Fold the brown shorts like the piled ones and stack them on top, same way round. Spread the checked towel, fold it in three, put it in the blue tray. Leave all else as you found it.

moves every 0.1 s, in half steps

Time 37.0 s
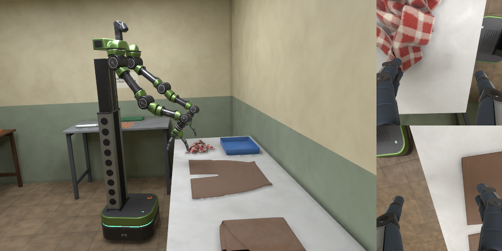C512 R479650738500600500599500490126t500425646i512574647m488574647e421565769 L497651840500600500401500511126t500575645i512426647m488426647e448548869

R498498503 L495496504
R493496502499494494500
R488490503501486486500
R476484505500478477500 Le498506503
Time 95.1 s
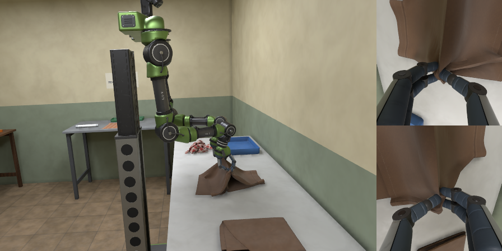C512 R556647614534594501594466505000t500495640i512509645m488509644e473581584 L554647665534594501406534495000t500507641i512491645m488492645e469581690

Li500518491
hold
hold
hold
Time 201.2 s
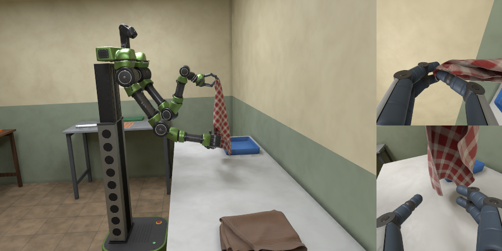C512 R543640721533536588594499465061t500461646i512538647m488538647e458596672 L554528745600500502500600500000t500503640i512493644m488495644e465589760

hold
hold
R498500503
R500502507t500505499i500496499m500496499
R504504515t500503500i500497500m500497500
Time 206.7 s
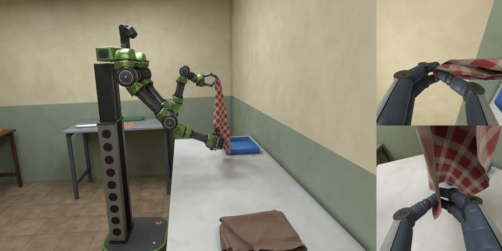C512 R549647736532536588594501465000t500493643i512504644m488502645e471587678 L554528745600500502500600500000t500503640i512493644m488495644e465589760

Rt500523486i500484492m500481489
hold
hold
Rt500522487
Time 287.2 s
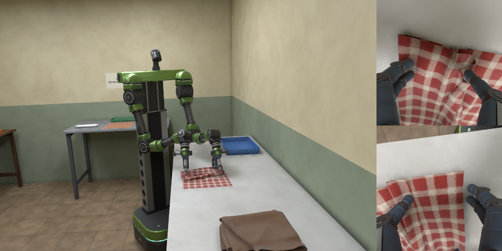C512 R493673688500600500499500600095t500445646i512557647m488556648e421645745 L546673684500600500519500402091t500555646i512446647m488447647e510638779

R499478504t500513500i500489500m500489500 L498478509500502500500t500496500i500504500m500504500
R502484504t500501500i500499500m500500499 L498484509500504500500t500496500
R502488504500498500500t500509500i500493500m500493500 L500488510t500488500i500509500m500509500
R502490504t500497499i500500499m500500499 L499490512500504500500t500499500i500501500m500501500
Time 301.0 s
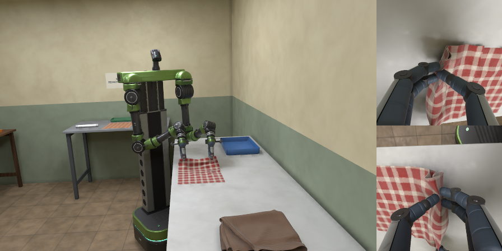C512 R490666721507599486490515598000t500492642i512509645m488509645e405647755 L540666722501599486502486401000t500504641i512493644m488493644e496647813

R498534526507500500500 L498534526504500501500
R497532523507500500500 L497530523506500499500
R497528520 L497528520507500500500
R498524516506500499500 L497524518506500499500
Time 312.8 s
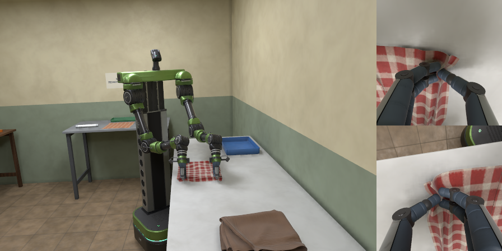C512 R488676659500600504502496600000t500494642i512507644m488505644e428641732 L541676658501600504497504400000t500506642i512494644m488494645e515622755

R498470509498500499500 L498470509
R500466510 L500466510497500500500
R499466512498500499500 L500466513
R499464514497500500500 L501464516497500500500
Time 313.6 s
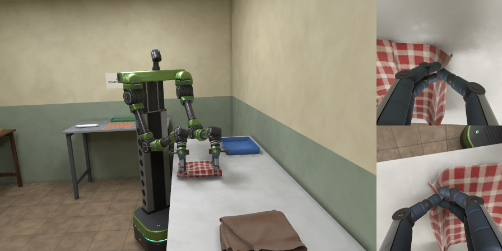C512 R489663665501600501502499600000t500494642i512507644m488505644e428641734 L541663663500600501497501400000t500506642i512494644m488494645e514625759

R499458534496498499500 L499458534494500501500
R498460539494500501500 L499460537494500501500
R499460542493500500500 L499462542494500501500
R499462544493498500500 L499462544493498500500
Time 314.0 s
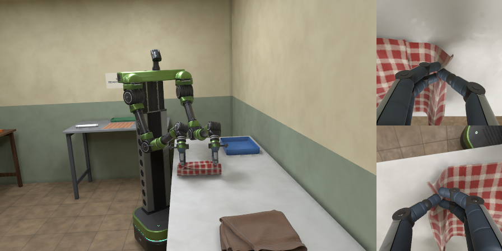C512 R488656671501600497501503600000t500494642i512507644m488505644e428641736 L541656669500600497497497400000t500506642i512494644m488494645e514629764

R499464547493498500500 L498464549492498501500
R500468553493498500500 L499466552492500501500
R499472557491498498500 L499470554492500501500
R498476559490498500500 L499474557492500501500
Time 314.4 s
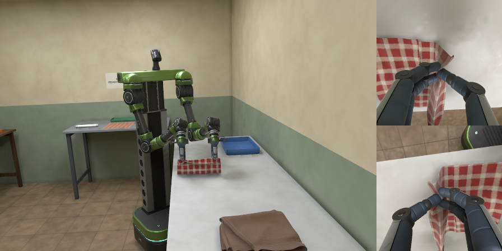C512 R488651679502600492500508600000t500494642i512507644m488505644e426643740 L541651677500600492498492400000t500506642i512494644m488494645e513634771

R500478560490498500500 L500478560490500500500
R498484562490498500500 L498484562490500500500
R500488563491498498500 L497490563490500500500
R499494564491498498500 L497494563490500500500
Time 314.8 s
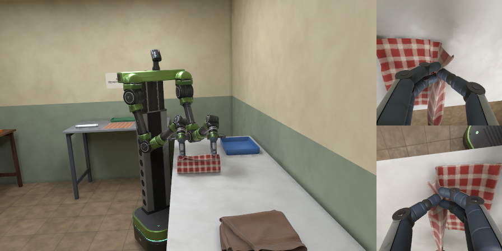C512 R489648691502599485499515599000t500494642i512507644m488505644e423644746 L541648688500599485498485401000t500506642i512494644m488494645e511639781

R499498564488498499500 L499498564490500500500
R499504564488498499500 L500504563490500500500
R500508563490498500500 L498508562490500500500
R500514560491498498500 L498514559492500501500
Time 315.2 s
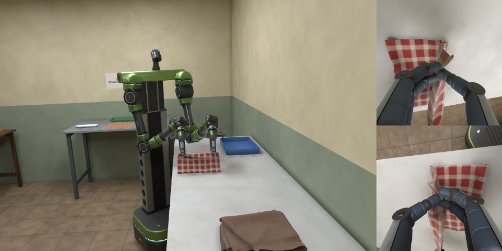C512 R489649702503598479498521598000t500494642i512507644m488505644e418646751 L541649699500598478498478402000t500506642i512494644m488494645e507643792

R499518557491498498500 L499518557492500501500
R499524554491498498500 L499522554492500501500
R499526552493498500500 L499526552493500500500
R498530549493498500500 L497528548493500500500
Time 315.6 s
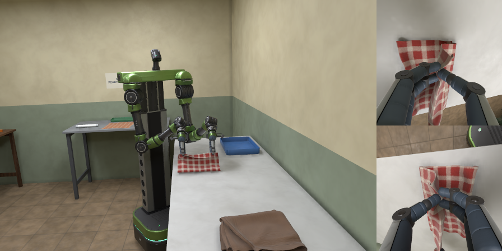C512 R489653711504596473497527596000t500494642i512507644m488505644e412646754 L541653708500596473498473404000t500506642i512494644m488494645e503646803

R499532544493498500500 L499532544493500500500
R500534540 L498534539493500500500
R499534537496498499500 L498534536494500501500
R499534532496498499500 L499534532494500501500
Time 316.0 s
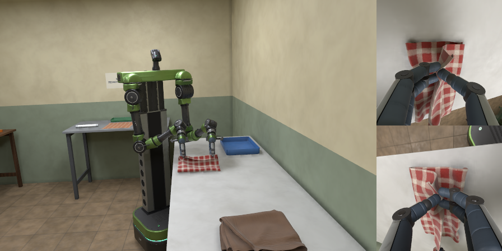C512 R489659718505595470496530595000t500494642i512507644m488505644e407647755 L541659715499595469498469405000t500506642i512494644m488494645e497647813

R498534529496498499500 L498534529
R499534524496500499500 L499534524496500499500
R499534522 L497534520
R500532517497500500500 L500532517
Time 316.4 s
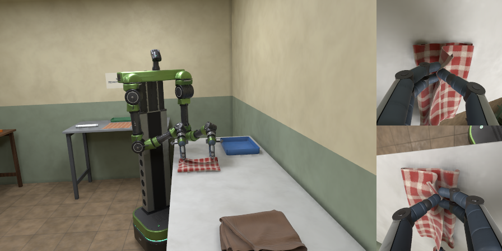C512 R489665722505594467496533594000t500494642i512507644m488505644e404647756 L541665719499594467498467406000t500506642i512494644m488494645e493647819

R498532513 L499532514497498500500
R499528512498498499500 L499528512
R498526509 L497526510
R498522509 L498522506498500499500
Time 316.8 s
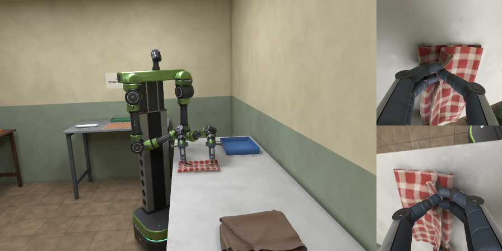C512 R489670723506594466495534594000t500494642i512507644m488505644e402647756 L541670721500594466499466406000t500506642i512494644m488494645e490647822

R498520506 L499520504
R499514504
hold
R499500502 L498500503
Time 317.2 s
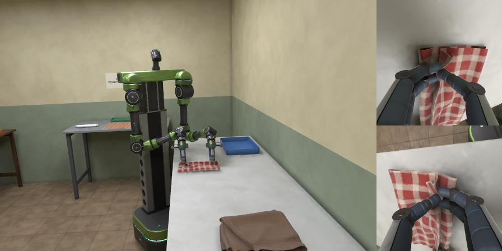C512 R489673724506594467495534594000t500494642i512507644m488505644e401647756 L541672721500594466499466406000t500506642i512494644m488494645e490647823

hold
hold
R497498500497500500500
hold
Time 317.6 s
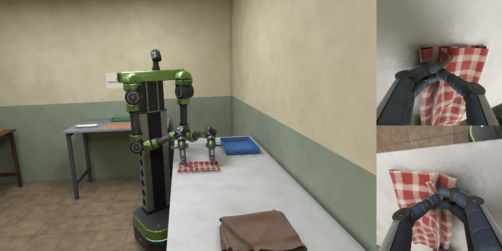C512 R489673724506594466495534594000t500494642i512507644m488505644e401647755 L541673722500594466499466406000t500506642i512494644m488494645e489647823

L498498499
R499500502
hold
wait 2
R499498502503500500500t500516492i500487494m500488495 L499498502503500500500t500481489i500515492m500516492
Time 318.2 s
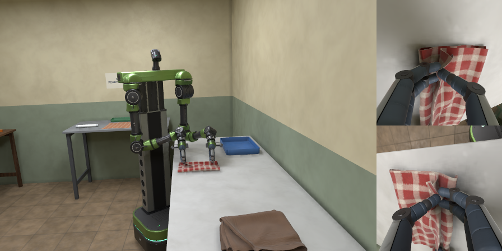C512 R489673724506594466495535594000t500494642i512507644m488505644e401647755 L541673721500594466499466406000t500506642i512494644m488494645e490647823

R499498502506500499500t500514493i500488494m500490495 Lt500492496i500506497m500507497
R498498503507500500500t500509496i500492497m500494498 L499498502506500499500t500504502i500496501m500497501
R498498503507500500500t500498501i500502500m500503501 L498498503506500499500t500510503i500491502m500491502
R499496504507500500500t500490503i500508502m500509502 L498496503507500500500t500513504i500489503m500489502
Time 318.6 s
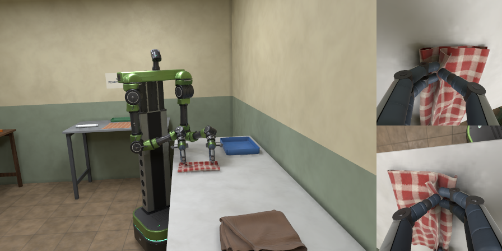C512 R489673724505595469495531595000t500494642i512507645m488506645e401647756 L541672721500595469499469405000t500508643i512491645m488492645e490647822

R499496504507500500500t500489504i500509502m500510502 L498496503507500500500t500510502i500492501m500492501
R499496504506500499500t500486503i500511502m500511502 L498496503507500500500t500507501i500494501m500494501
R499498504506500499500t500493501i500506501m500506501 L498496503507502500500m500497500
R498496503507500500500t500494500i500506500m500506500 L499496502507500500500t500504500i500495500m500495500
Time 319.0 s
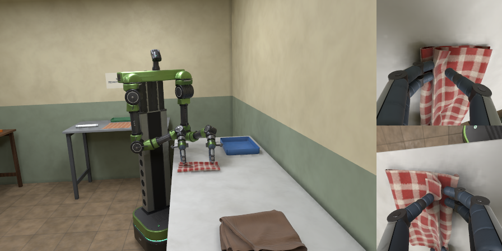C512 R489672725505596473495527596019t500481646i512517647m488517647e402647756 L541672722499596473499473404019t500519646i512483647m488483647e491647821

R498496503507500500500m500504500 L499494502506500499500
R499490502507500500500t500496500i500505500m500505500 L499490502508500499500t500504500i500495500m500495500
R499486502507500500500t500497500i500504500m500504500 L499484502508500499500
R498476499507500500500t500496500i500505500m500505500 L500476500508500499500t500504500i500496500m500496500
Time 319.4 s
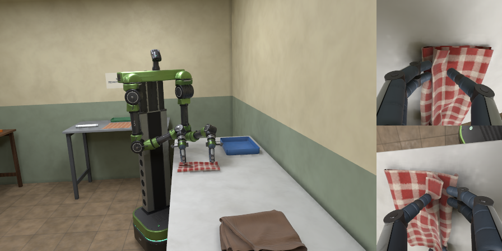C512 R489671725505597477495523597028t500477645i512522647m488522647e403647756 L541671722500597477499477403028t500523646i512478647m488478647e493647819

R498472499509500502500t500496500i500504500m500504500 L498472499507500500500t500503500i500497500m500497500
R500466497509500502500t500496500i500504500m500504500 L497468498507500500500t500504500i500496500m500496500
R500466497508500499500t500496500i500504500m500504500 L497466498508500499500
R500472497508500499500t500497500i500504500m500504500 L497470498508500499500t500504500i500496500m500496500
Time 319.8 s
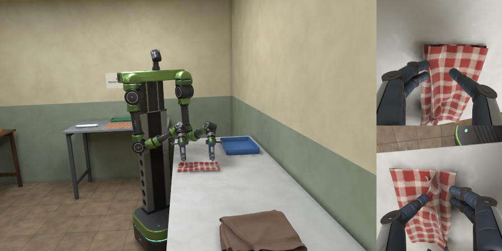C512 R489666725504598483495518598037t500472646i512526647m488526647e406647755 L541666722500598482499482402036t500527646i512474647m488474647e496647815

R500480497507500500500 L498478499508500499500
R498488499
L497494500
L497498500502500501500
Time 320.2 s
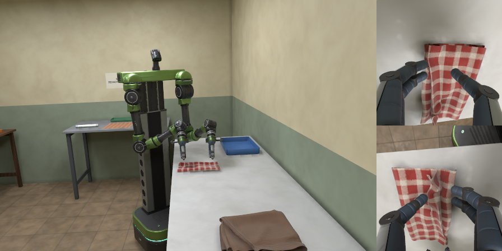C512 R489663724504599486494514599042t500470646i512529647m488529647e408647755 L541663722500599486499486401041t500530646i512471647m488471647e497647812

hold
L499498502
hold
R500498500t500499500i500501500m500501500 Lt500501500i500499500m500499500
R499500494503502500500 L498500493501500498500
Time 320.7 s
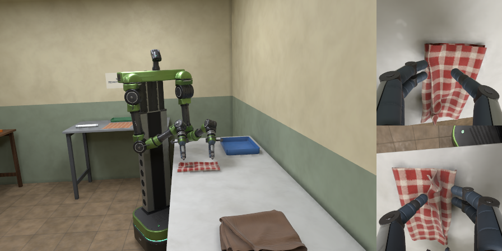C512 R489663724504599486495514599042t500470646i512529647m488529647e408647755 L541663722500599486499486401041t500530646i512471647m488471647e498647812

R501500486504502501500t500498500i500502500m500502500 L498500486503500500500t500502500i500498500m500498500
R501502473507504500500t500498500 L497502475506500499500
R502502464506504502500t500497500i500502500m500502500 L497502468507500500500t500502500i500498500m500498500
R499504454506504502500t500498500 L497504458507500500500i500498500m500498500
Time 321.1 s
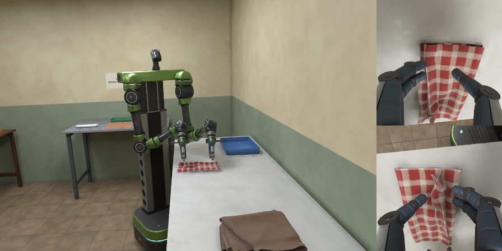C512 R489663720503599489496511599046t500468646i512531647m488531647e410647755 L540663718500599489499489401045t500532646i512469647m488469647e500646808

R501506448506502502500t500498500i500502500m500502500 L496504449506500499500t500502500i500497500m500497500
R501506443507504500500 L497504445506500499500i500498500m500498500
R503506440t500498500i500502500m500502500 L496504442506500499500t500502500i500498500m500498500
R502504441506504502500i500502500 L498504443506500499500t500502500
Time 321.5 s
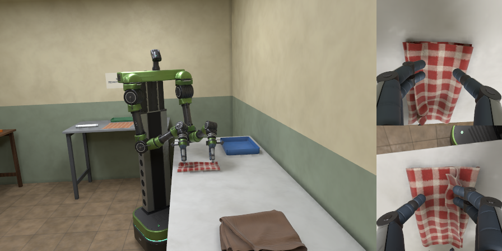C512 R490665711502600493498507600049t500466645i512532647m488533647e413646753 L540664709500600493499493400049t500534646i512467647m488467647e503645800

R502504444506504502500t500498500i500503500m500502500 L497504445506500499500t500503500i500498500m500498500
R501504448506504502500t500498500i500502500m500502500 L496504452506500499500
R501504456504502501500t500498500i500502500m500503500 L497504458506500499500t500502500i500497500m500497500
R500502467504502501500t500498500m500502500 L499502469506500499500m500498500
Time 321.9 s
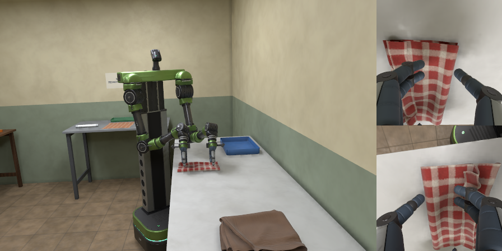C512 R491666701501600497500503600053t500464645i512535647m488534647e417646750 L540666699500600497499497400053t500536646i512466647m488466647e506643791

R500500477504502501500 L499500479506500499500
R498500489504502501500i500501500
L498500496
hold
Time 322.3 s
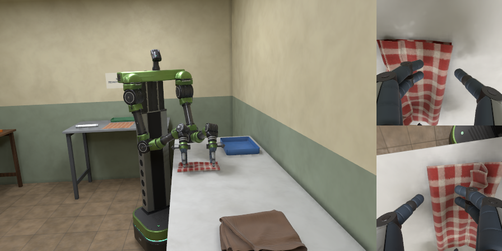C512 R491666698500600500501500600055t500463645i512535647m488535647e419645748 L540666696500600500499500400055t500537646i512464647m488464647e507642788

R499498502
L499498502
Li500501500
R499502502 L498500503
R499504504500502500500t500501500i500499500m500499500 L499504504t500499500m500501500
